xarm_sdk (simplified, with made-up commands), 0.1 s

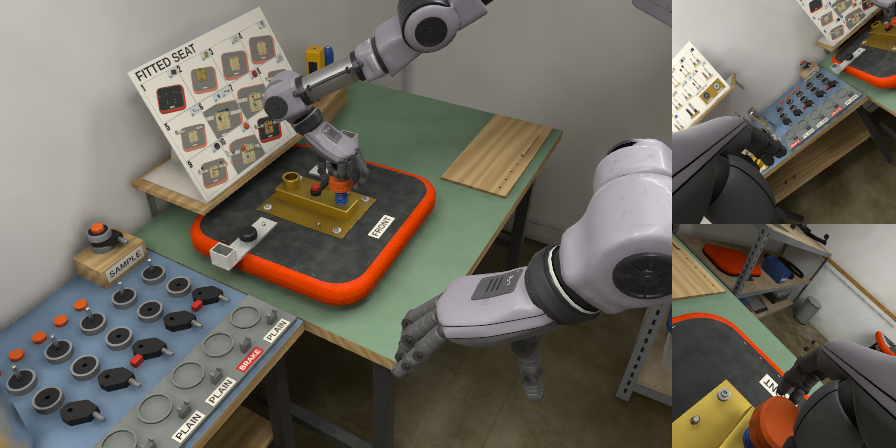R 442 -400 143, 0 0 -100, -84 54 0, 59, tips 15 10 124, 24 84 125, 5 84 126, -11 40 66, -27 38 60. L 475 325 405, 6 7 -100, -74 67 0, 96, tips 15 12 123, 26 -105 124, 5 -106 125, -16 -106 122, -40 -102 103. Base. Camera 677 680 893, -16 -77 -62, -97 22 -3
right.set_servo_cartesian([442.3, -400.5, 143.2, 180.0, 0.1, -122.5])
right.set_gripper_position(524)
right.move_thumb(15.5, 9.6, 124.3)
right.move_index(23.8, 83.8, 125.2)
right.move_middle(5.0, 83.9, 125.7)
right.move_ring(-11.3, 40.0, 65.9)
right.move_little(-27.1, 37.9, 59.6)
left.set_servo_cartesian([474.8, 324.8, 404.6, 180.0, 5.0, -132.0])
left.set_gripper_position(850)
left.move_thumb(15.1, 12.0, 123.1)
left.move_index(25.9, -105.5, 124.4)
left.move_middle(5.0, -106.2, 125.3)
left.move_ring(-16.1, -106.3, 121.7)
left.move_little(-39.7, -102.1, 103.2)
base.move(0.0, 0.0, 0.0)

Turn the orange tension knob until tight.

right.set_servo_cartesian([442.8, -399.7, 143.4, 180.0, 0.0, -122.6])
right.move_thumb(15.4, 10.2, 124.3)
right.move_index(24.3, 83.5, 125.3)
right.move_middle(5.0, 83.7, 125.6)
right.move_ring(-11.5, 39.9, 66.0)
right.move_little(-27.1, 37.8, 59.7)
left.set_servo_cartesian([474.8, 324.6, 404.6, 180.0, 5.0, -132.0])
left.move_thumb(15.0, 11.9, 123.1)
left.move_index(25.9, -105.4, 124.4)
left.move_little(-39.7, -102.0, 103.2)
base.move(0.3, 0.0, 0.0)
